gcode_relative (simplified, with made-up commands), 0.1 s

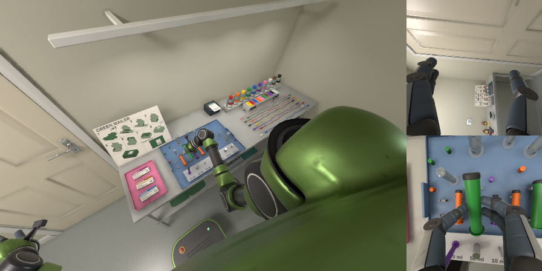R 571 -225 92, 40 10 -91, 11 -99 -6, 19, tips 0 -18 145, 12 18 146, -12 18 146. L 467 483 388, 83 56 0, 0 0 -100, 126, tips 0 75 145, 12 -74 147, -12 -74 147. Base. Head -33 52. Camera 96 -41 899, 52 -34 -78, -55 -84 0

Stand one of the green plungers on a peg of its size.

T1 G91 G1 X-4.2 Y-0.9 Z6.0 A0.7 B-3.6 C0.6 S3.9
